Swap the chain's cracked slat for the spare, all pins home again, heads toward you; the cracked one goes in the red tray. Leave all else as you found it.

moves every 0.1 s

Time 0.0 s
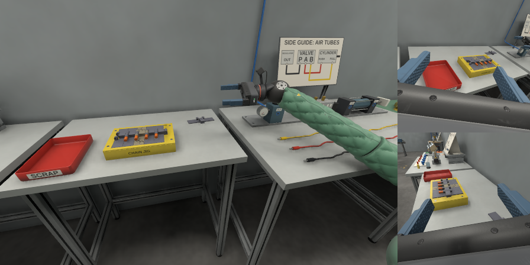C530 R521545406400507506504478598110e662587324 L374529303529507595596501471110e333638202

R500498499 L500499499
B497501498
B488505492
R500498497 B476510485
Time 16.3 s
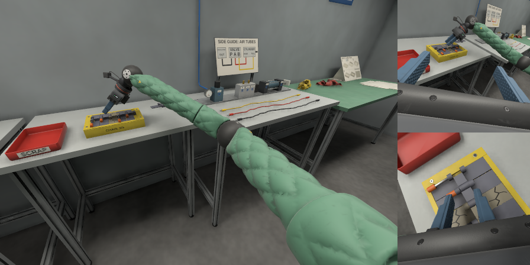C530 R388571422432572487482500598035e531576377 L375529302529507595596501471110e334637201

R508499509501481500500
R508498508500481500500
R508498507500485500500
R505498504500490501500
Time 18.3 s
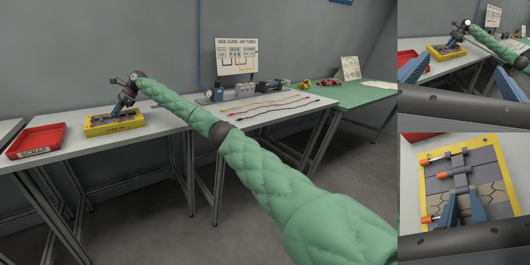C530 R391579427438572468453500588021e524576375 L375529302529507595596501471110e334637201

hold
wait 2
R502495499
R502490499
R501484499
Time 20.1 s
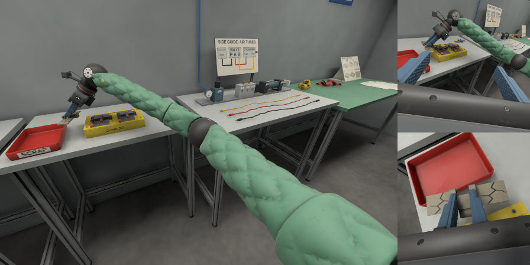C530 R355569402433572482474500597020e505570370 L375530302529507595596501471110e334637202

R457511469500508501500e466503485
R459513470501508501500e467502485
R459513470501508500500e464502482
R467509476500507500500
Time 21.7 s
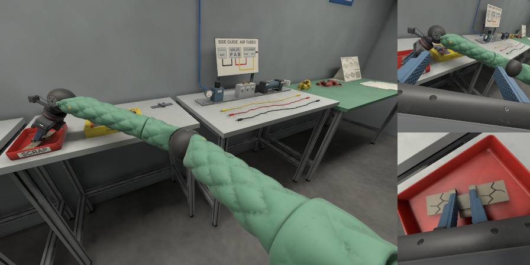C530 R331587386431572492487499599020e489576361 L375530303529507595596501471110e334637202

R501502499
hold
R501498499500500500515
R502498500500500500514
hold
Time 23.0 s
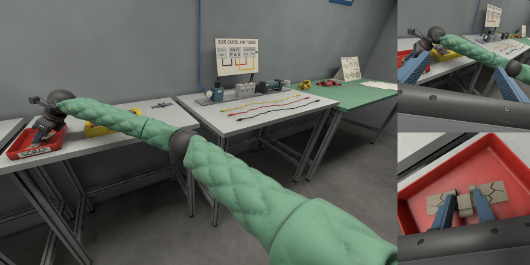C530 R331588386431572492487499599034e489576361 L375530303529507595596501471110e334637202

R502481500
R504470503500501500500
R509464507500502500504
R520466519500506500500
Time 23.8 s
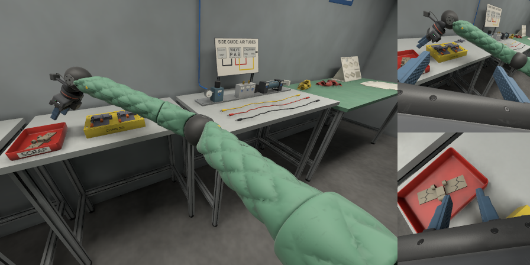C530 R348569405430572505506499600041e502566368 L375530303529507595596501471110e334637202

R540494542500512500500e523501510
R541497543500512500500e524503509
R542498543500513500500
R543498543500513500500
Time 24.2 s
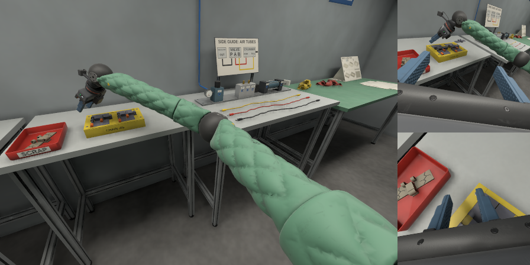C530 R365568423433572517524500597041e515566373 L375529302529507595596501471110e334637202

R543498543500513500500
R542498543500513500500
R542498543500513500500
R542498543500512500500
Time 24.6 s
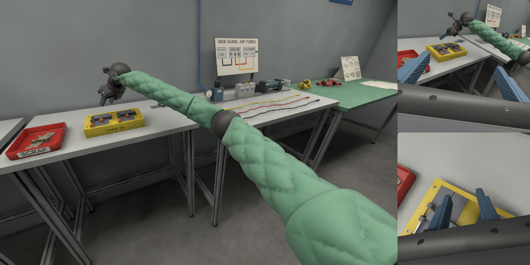C530 R382568442437572529542500591041e526565377 L375529302529507595596501471110e334637202

R544498544500513500500
R543499543500513500500
R542499542500513500500
R543498542500513500500
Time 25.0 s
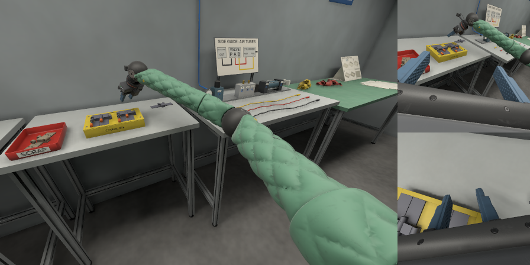C530 R397568458442572539556500583041e536564379 L375529302529507595596501471110e334637201

R542498541500512500500
R543500542500513500500
R541503540501512500500
R542509541501512500500
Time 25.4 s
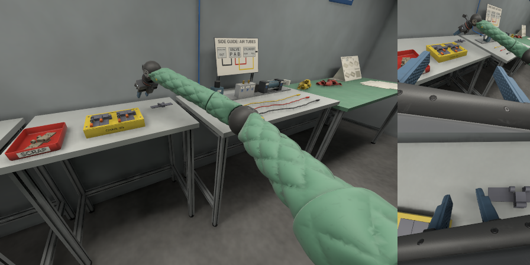C530 R416569478451572550571500570041e542562380 L374529302529507595596501471110e333637201

R541514540500512500500
R541517539500512500500
R538516537500512500500
R531513529500510500500
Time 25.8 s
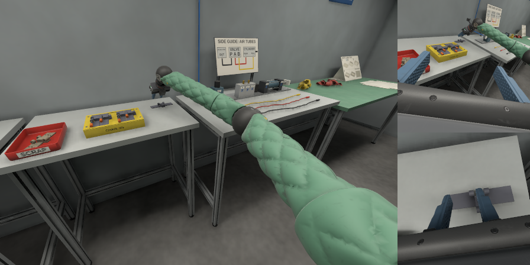C530 R432577495460572557582501557041e546563380 L374529302529507595596501471110e333637201

R521508519501506500500
R511503509501503500500
hold
hold
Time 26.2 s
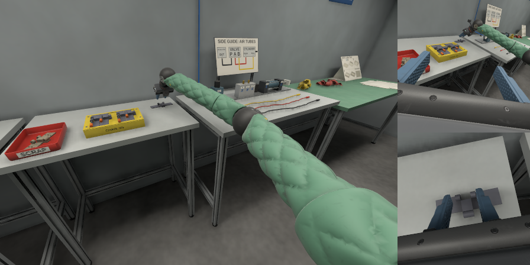C530 R436579498463572559584500554041e546564380 L374529302529507595596501471110e333637201

hold
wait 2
R501504499500500500497
R501510499500500500493
R501517499
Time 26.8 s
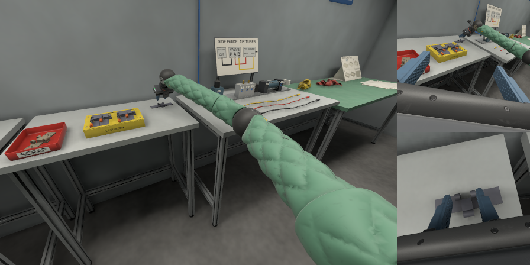C530 R435581498463572559584500554041e546565380 L374529302529507595596501471110e333637201

R501519499
R501517499
R501511499
R501506499
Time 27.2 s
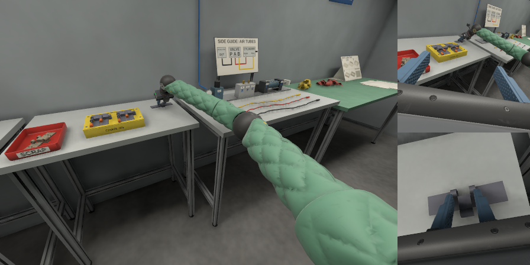C530 R435588498463572559584500554034e547568379 L374529302529507595596501471110e333637201

hold
hold
R502499499500500500466
hold
hold
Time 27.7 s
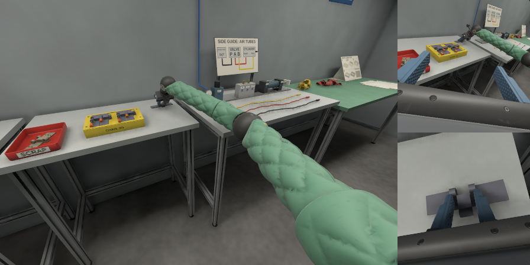C530 R435589498463572559584500554031e547569379 L374529302529507595596501471110e333637201

R501498499
hold
hold
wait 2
R501493499
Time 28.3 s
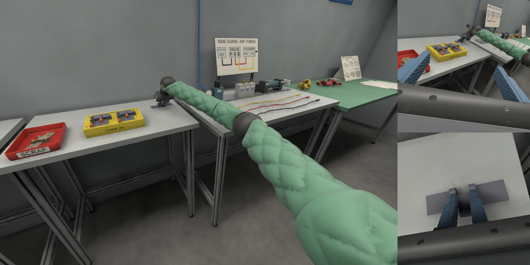C530 R435589498463572559584500554020e547569379 L374529302529507595596501471110e333637201

R501486499
R500478497500499500500
R499473495500497500500
R493470487500493500500
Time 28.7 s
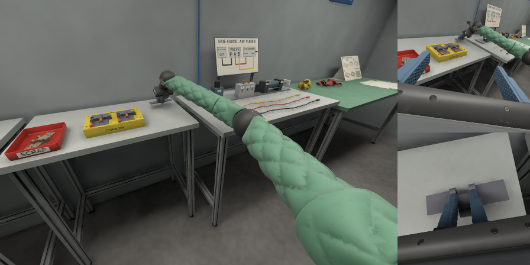C530 R435582498462572558583500555020e547565380 L374529302529507595596501471110e333637201

R487472479500488500500
R482477473500484500500
R480478470500481501500
R480479468500480501500
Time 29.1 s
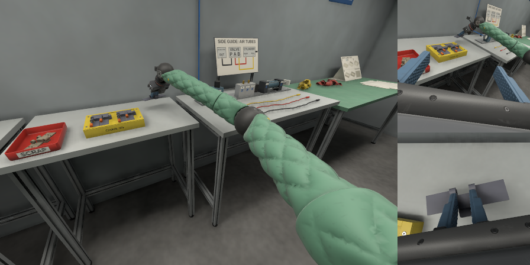C530 R428572487451572549570500571020e548563380 L374529302529507595596501471110e334637201

R480480468500480500500
R480484467500481500500e486506499
R480489468499481500500e486507497
R480495467499481500500e485507498
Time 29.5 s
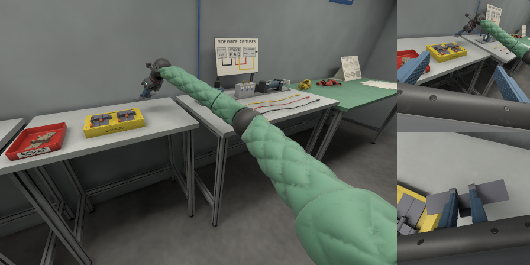C530 R418566472438572531544500590020e547565380 L374530302529507595596501471110e334638201

R480496467500481501500
R480498467500480501500
R480498466500480500500
R480499465500480500500
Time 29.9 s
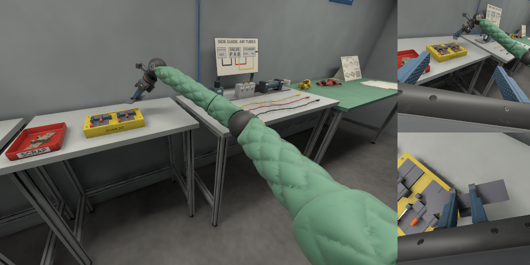C530 R410566460432572515521500598020e543567379 L374530302529507595596501471110e334637201

R481498466500480500500
R482498468499481500500
R483499468499481500500
R482500467500481500500
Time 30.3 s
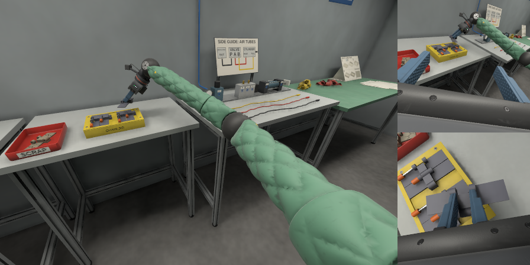C530 R401566445431572492489500599020e536568378 L374530302529507595596501471110e334637201

R482501467500481500500
R483503467500481500500
R484506467500481500500
R486509471500483500500
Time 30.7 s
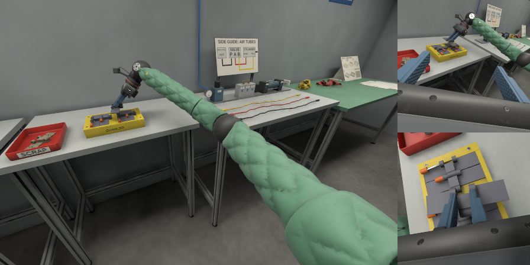C530 R394568433435572476465500594020e528569377 L375530302529507595596501471110e334637201

R489510478500487500500
R494508487500492501500
R499506494
R501503498
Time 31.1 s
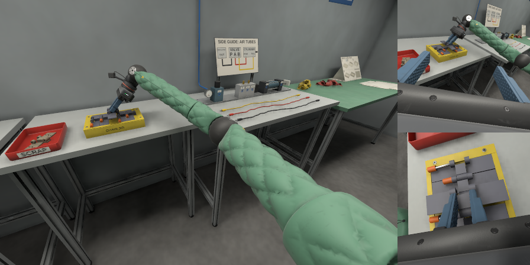C530 R391573427438572468453500588020e524572376 L375530302529507595596501471110e334637201

hold
R501498499
hold
hold
R502501499
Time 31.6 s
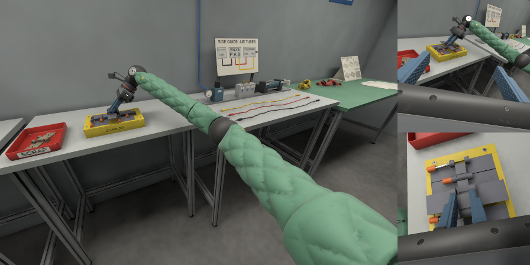C530 R391573427438572468453500588020e524572375 L375530302529507595596501471110e334637201

R502504499
R502504500
R501502501
R501501500
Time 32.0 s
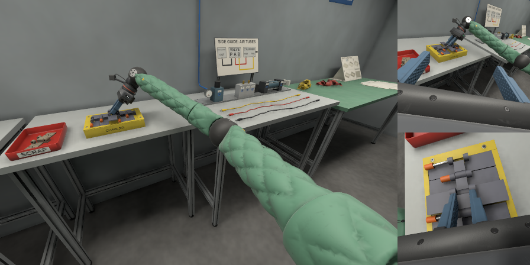C530 R391575427438572468453500588020e524573375 L375530302529507595596501471110e334637201

R501501499
hold
R502498499
hold
hold
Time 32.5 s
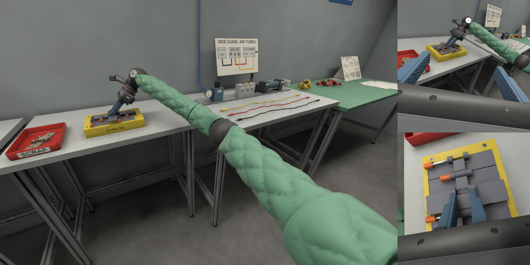C530 R391576427438572468453500588020e524574375 L375530302529507595596501471110e334637201

R501503499501500501500
R501508499503501502500
R502507499
R502502498
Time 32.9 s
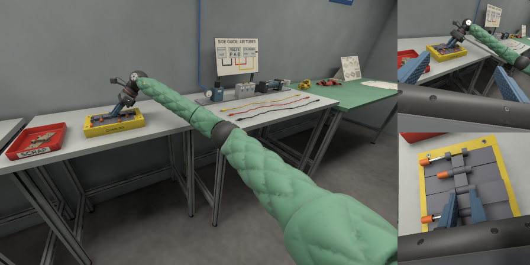C530 R391579427437572470454496589020e527576375 L375530302529507595596501471110e334637201

R501500498498500499500
R501501499497500498500
hold
hold
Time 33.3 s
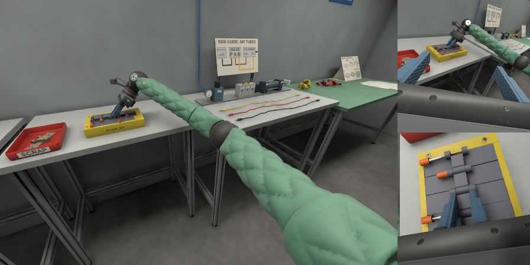C530 R391579427438572468454500589020e525576375 L375530302529507595596501471110e334637201

hold
R501498499500500500514
hold
hold
R502499499
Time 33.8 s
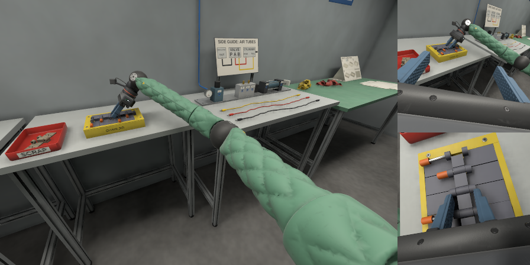C530 R391579427438572468454500589034e525576375 L375530302529507595596501471110e334637201

R502496499
R502491499
R500485498500502500500
R499482496500505500497
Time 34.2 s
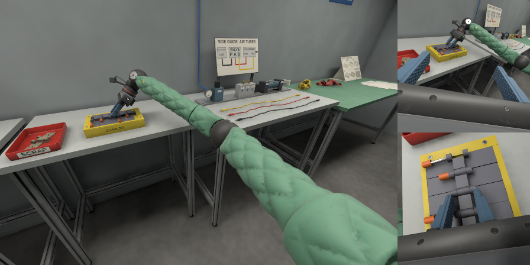C530 R391577426438572469455500589034e525574375 L375530302529507595596501471110e334637201

R497483494500510500500
R496489492500515500500
R494493490500518501495e507509501
R494495490500519501500
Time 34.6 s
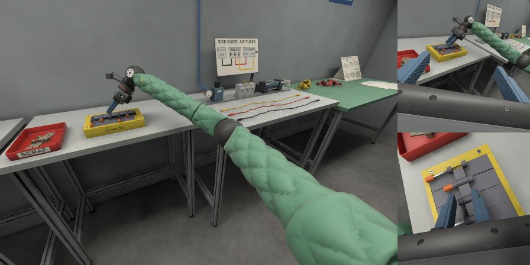C530 R389572424433572482473500596027e530575377 L375529302529507595596501471110e334637201

R494495489500519501497
R494495489500520500500
R495496489500520500500
R495498489500519500500
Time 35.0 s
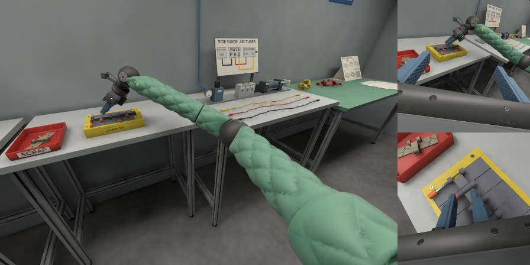C530 R386571419431572501502500600024e535575378 L375529302529507595596501471110e334637202

R495499490500519501500
R495499490500519501500
R496498490500519500500
R496499489500520500500
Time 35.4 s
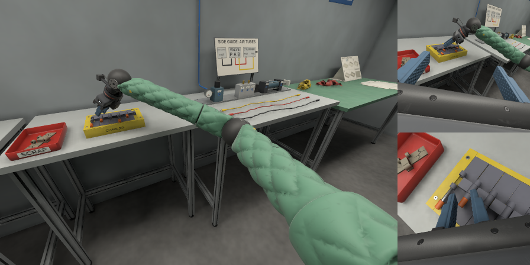C530 R383571415433572520529500596024e536573378 L375529302529507595596501471110e334637201

R496499489500520500500
R496500489500520500500
R496499488500520500500
R496499488500520500500
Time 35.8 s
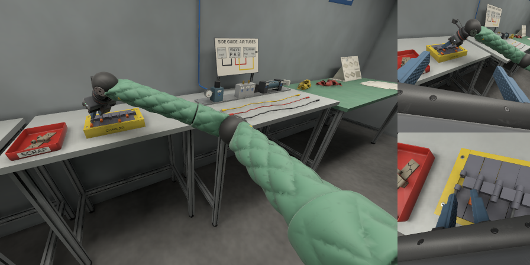C530 R381572411442572539556500583024e533571378 L375529302529507595596501471110e334637202

R497499489500520500500
R498499489500519500500
R497499488500519500500
R498499488500519500500
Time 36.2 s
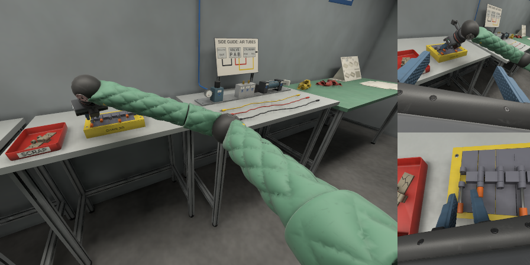C530 R379572407455572554577501564024e525568376 L375529303529507595596501471110e334637202

R498500489500517500500
R499499492500513500500
R500498495500508500500
hold
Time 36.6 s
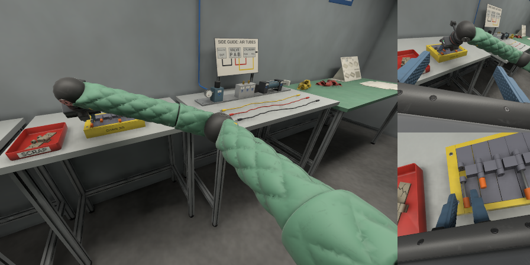C530 R379573403466572561588501548024e519567375 L375530303529507595596501471110e334637202

hold
hold
hold
R501504499
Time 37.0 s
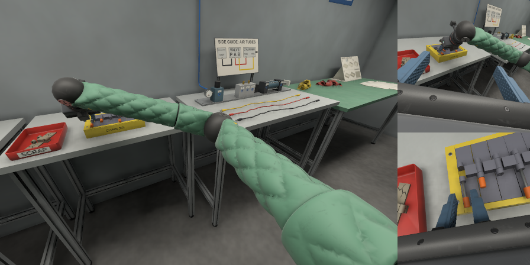C530 R379573403466572561588501548024e519567375 L375529303529507595596501471110e334637202

R501511500500500499500
R501515500
R501514500
R502509499
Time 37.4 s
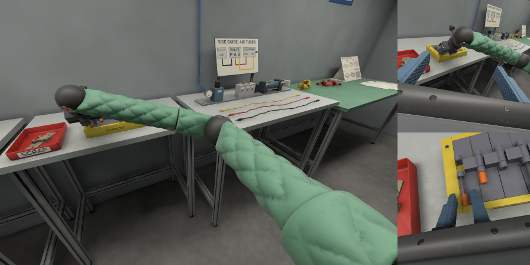C530 R379578403467572561588500548024e519570375 L375530303529507595596501471110e334637202

R502504499
hold
hold
R501498500501500500476
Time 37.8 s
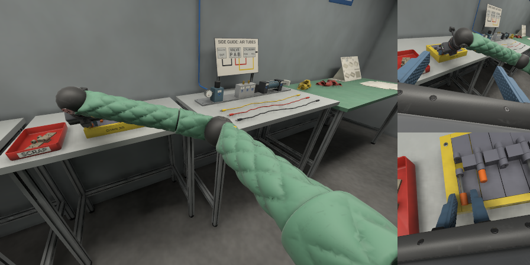C530 R379580403467572561588500548024e519571375 L375529303529507595596501471110e334637202

hold
R501498499
hold
hold
R503498495499500500500
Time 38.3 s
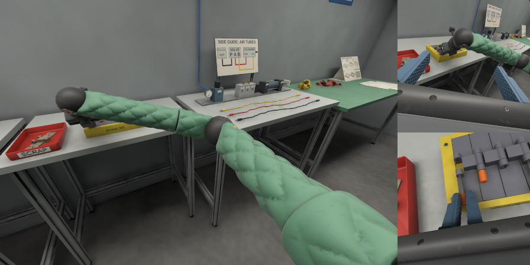C530 R379580403467572562588499548011e519570375 L375529303529507595596501471110e334637202

R505497491498501500500
R506497490
R506497492499501499500
R507495496
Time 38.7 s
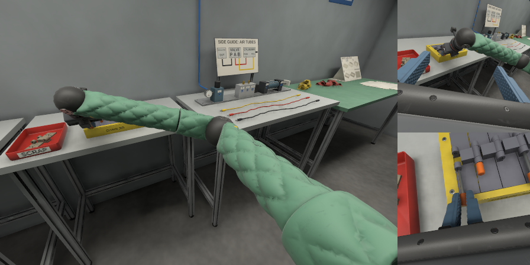C530 R381579400469573561589500546011e520571375 L375529303529507595596501471110e334637202

R509491502
R520489509
R529491513
R534497516
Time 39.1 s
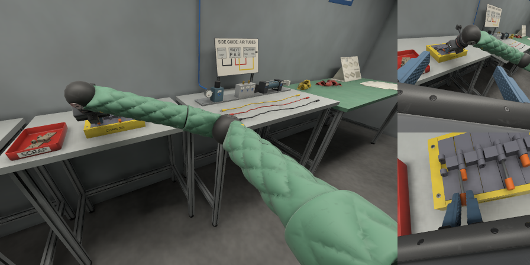C530 R388576403469573561589499546011e527569377 L375530303529507595596501471110e334637202

R532504515
R523507511
R513506506
R505503501
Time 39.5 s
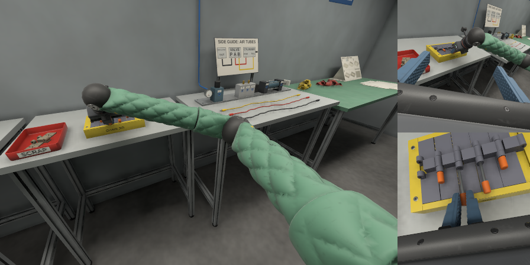C530 R397579408469573561589500546011e536572378 L375529302529507595596501471110e334637202

hold
hold
hold
R500498501
R499498503
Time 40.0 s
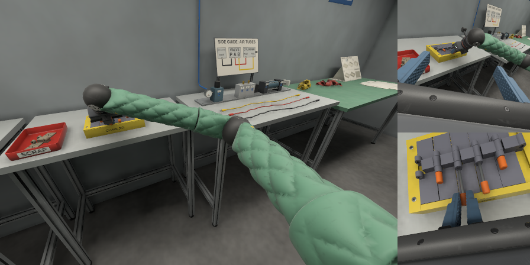C530 R397579409469573561589499546011e536572378 L375529303529507595596501471110e334637202

R498498506500501501500
R497497509
R496498511
R495498512500500500500
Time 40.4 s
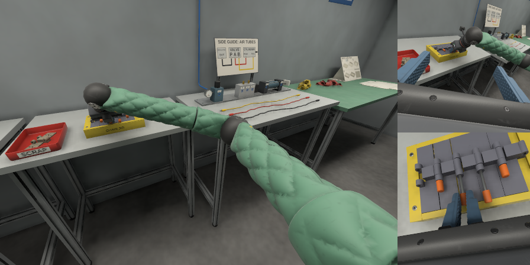C530 R395579413469573561589500546011e535572378 L375529303529507595596501471110e334637202

R494498513
R493497513
R494498513
R496498511
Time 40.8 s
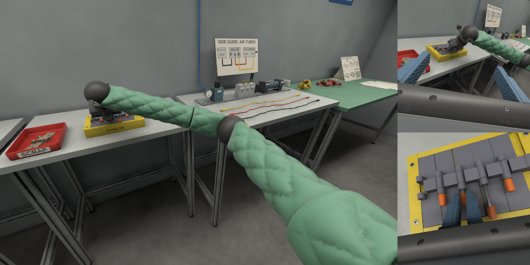C530 R392579419469573561589500545011e531571377 L375530302529507595596501471110e334637202

R498498506
R500498502
R501498500
R501498500500500500515
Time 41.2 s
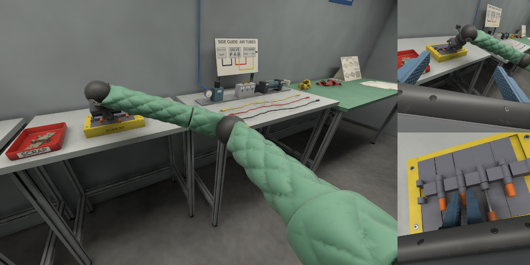C530 R391579420469573561589500546011e531571377 L375529302529507595596501471110e334637202

hold
hold
hold
R501498499
R502493498
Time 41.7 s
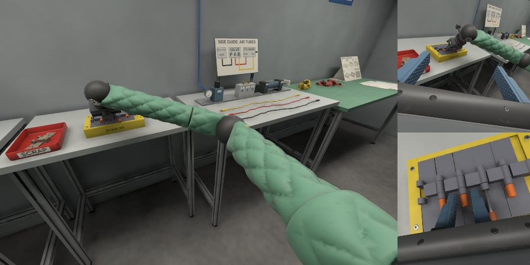C530 R391579420469573561589500545026e530571377 L375529302529507595596501471110e334637202

R504488498
R514486495501499501500
R525489492
R531496491501498501500
